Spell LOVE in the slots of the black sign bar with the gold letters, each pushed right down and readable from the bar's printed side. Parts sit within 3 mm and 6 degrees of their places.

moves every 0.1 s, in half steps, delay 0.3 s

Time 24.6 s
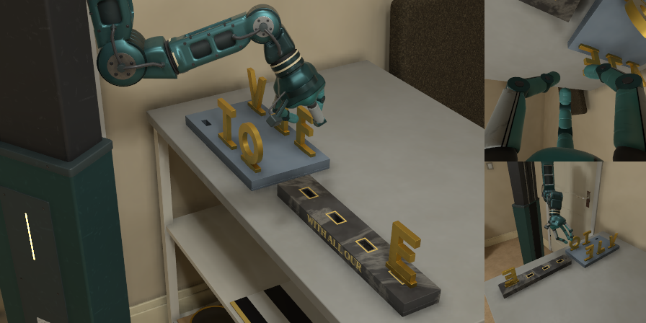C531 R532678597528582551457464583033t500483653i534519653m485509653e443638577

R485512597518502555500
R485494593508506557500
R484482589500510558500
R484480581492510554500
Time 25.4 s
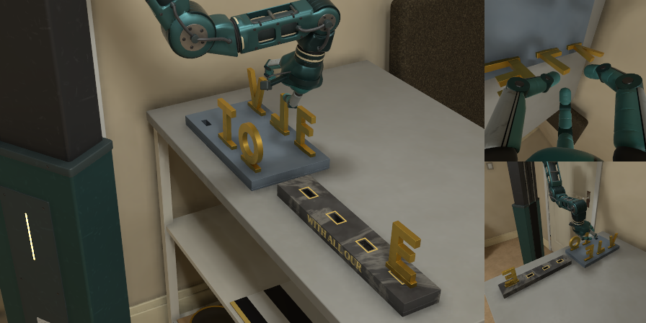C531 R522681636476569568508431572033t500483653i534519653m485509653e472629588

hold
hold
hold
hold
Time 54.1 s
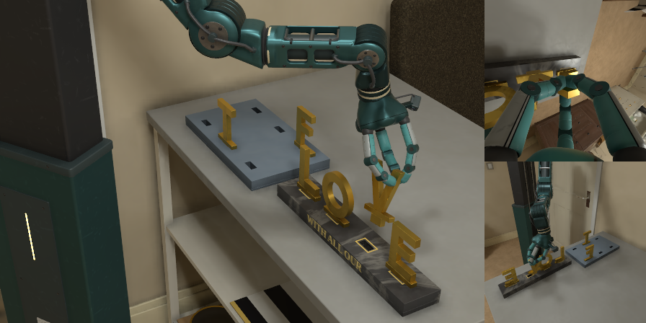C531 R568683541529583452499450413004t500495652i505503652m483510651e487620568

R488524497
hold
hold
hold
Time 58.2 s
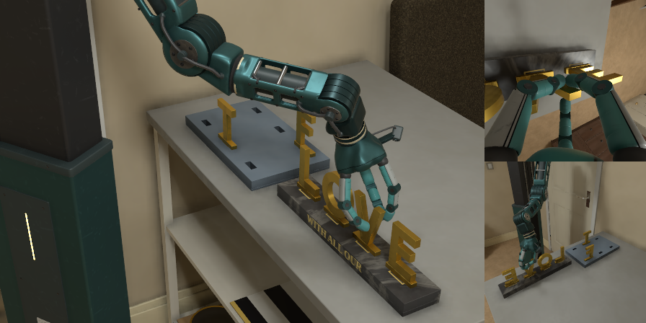C531 R559696532536586465491466406021t500492652i508505653m466519653e477625560

R499482512t500487500i511506500m515492500
R500462526t500481500i516509500m510494500
R501444538t500478500i519511500m502499499
R501436542t500481500i518510500m491505499
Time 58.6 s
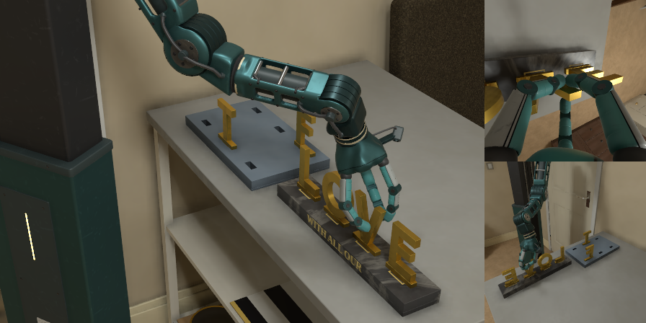C531 R560696532536586465491466406021t500491652i508505652m467519653e477625560

R493428540t500482500i517510500m486508500
R480428531t500483500i517510500m485509500
R469430518t500483500i516509500m484509500
R461438507t500483500i516509500m484509500
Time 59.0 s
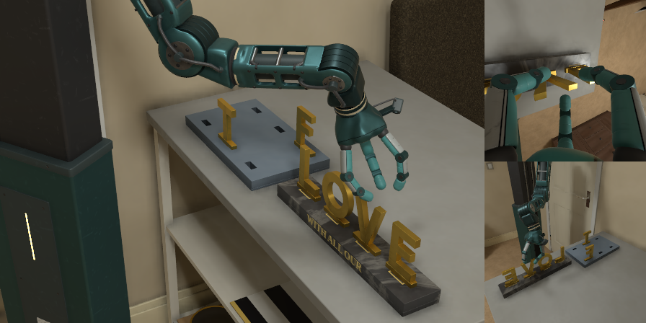C531 R560683540536586465491466406052t500465653i529517652m470517652e474628563

R466450502t500482500i516509500m484509500
R476466500t500482500i516509500m484509500
R488482499t500485500i516509500m484509500
Rt500482500i516509500m484509500
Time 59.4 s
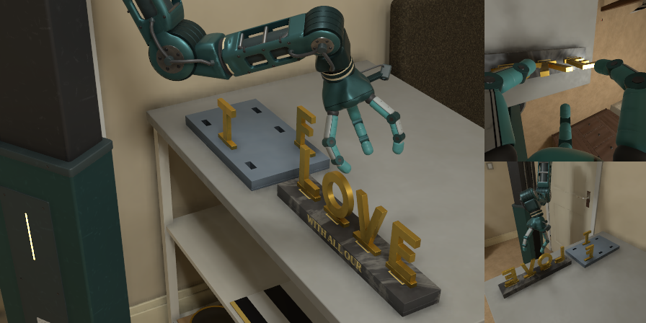C531 R553669543536586465491466406097t500443653i549528653m451528653e470630566

Rt500490500i511507499m489507499
Rt500491499
Rt500497500
Rt500498500
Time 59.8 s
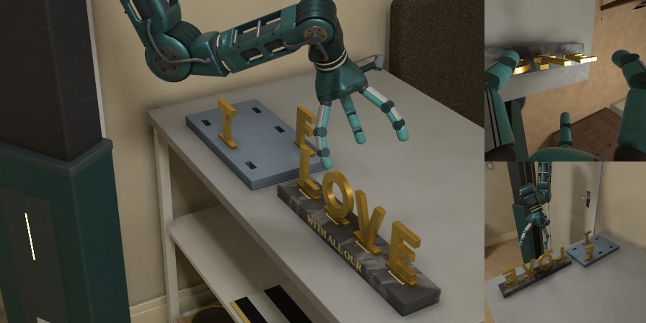C531 R550666543536586465491466406144t500420653i570540653m430540653e468631566

hold
hold
hold
hold
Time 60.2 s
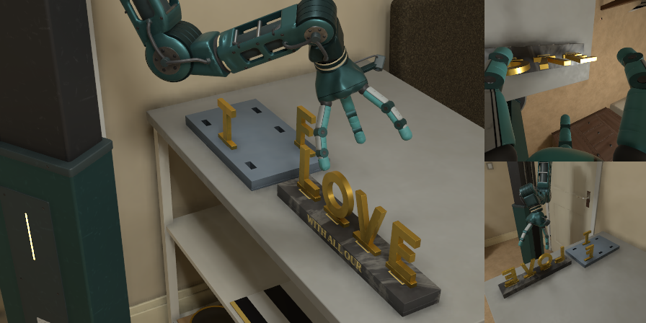C531 R550666543536586465491466406148t500415653i573542652m427542652e468631566

hold
hold
hold
hold
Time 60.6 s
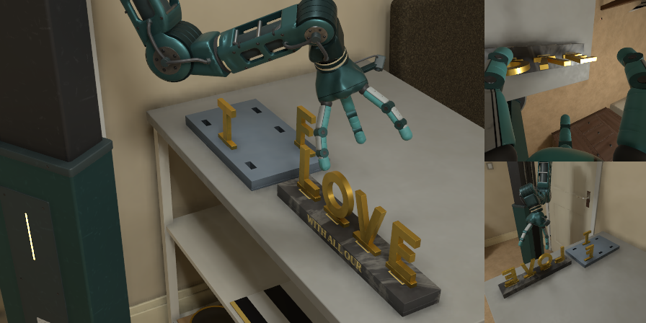C531 R551666543536586465491466406148t500415653i573542652m427542652e468631566

hold
hold
hold
hold
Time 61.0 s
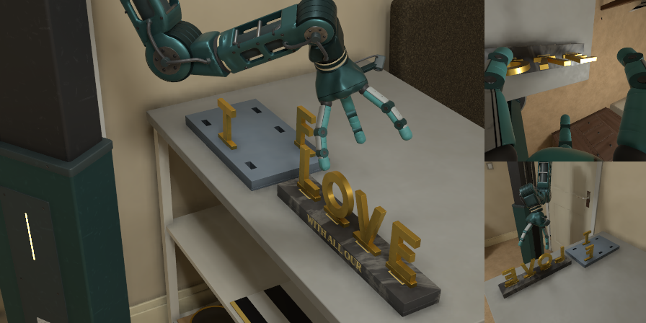C531 R551666543536586465491466406148t500415653i573542652m427542652e468631566

done
